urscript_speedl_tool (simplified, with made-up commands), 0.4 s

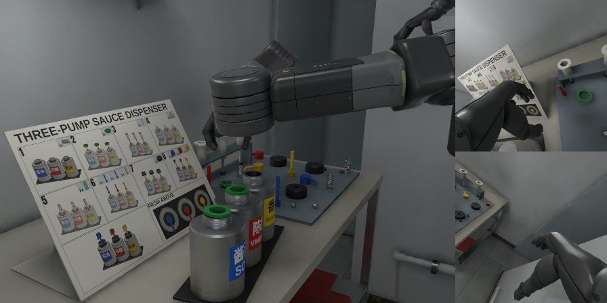R 623 51 1445, 0 100 0, -83 0 56, 96, tips 15 -12 123, 21 106 124, 4 106 125, -13 107 122, -28 104 102. L 6 255 968, 0 100 1, 100 0 -7, 57, tips 15 -11 124, 24 -83 126, 6 -83 125, -10 -40 66, -22 -39 60. Base. Camera 421, 0 27 96, 100 0 0

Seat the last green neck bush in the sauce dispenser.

right: speedl(in_tool([-0.001, 0.000, 0.000, 0.00, 0.00, 0.00]), a=5)
right: rq_move(0)
right: set_thumb([0.000, 0.000, 0.000])
right: set_index([0.000, 0.000, 0.000])
right: set_middle([0.000, 0.000, 0.000])
right: set_ring([0.000, 0.000, 0.000])
right: set_little([0.000, 0.000, 0.000])
left: speedl(in_tool([0.114, -0.009, 0.039, 0.00, -0.01, -0.69]), a=5)
left: rq_move(105)
left: set_thumb([0.000, 0.000, 0.000])
left: set_index([0.000, 0.000, 0.000])
left: set_middle([0.000, 0.000, 0.000])
left: set_ring([0.000, 0.000, 0.000])
left: set_little([0.000, 0.000, 0.000])
set_base([0.000, 0.000, 0.000])
